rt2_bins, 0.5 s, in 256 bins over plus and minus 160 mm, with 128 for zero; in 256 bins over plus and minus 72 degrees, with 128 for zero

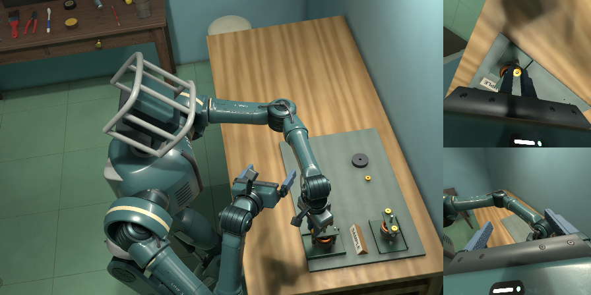R 384 -49 432, 22 94 -25, 96 -17 21, 110. L 495 1 117, -2 1 -100, -70 71 2, 16. Base. Camera 596 -992 1635, -22 63 -75, 97 23 -10

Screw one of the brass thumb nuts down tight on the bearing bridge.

0 128 128 128 128 128 128 0 128 128 128 128 127 100 232 128 128 128
